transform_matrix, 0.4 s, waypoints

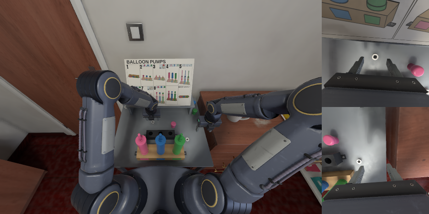R 374 -261 122, 0 0 -100, 0 -100 0, 67. L 494 56 59, 17 0 -99, 0 -100 0, 67. Base. Camera 50 -1 744, 63 0 -78, 0 -100 0
right matrix: 1.000 0.002 0.005 0.374 0.003 -1.000 -0.004 -0.261 0.005 0.004 -1.000 0.122; gripper: 0.067
left matrix: 0.986 -0.002 0.168 0.494 -0.002 -1.000 0.001 0.056 0.168 -0.002 -0.986 0.059; gripper: 0.067
base: 0.000 0.000 0.000

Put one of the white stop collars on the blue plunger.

right matrix: 1.000 0.003 0.004 0.374 0.003 -1.000 -0.004 -0.261 0.004 0.004 -1.000 0.122
left matrix: 0.985 -0.002 0.173 0.495 -0.002 -1.000 0.000 0.056 0.173 0.000 -0.985 0.016
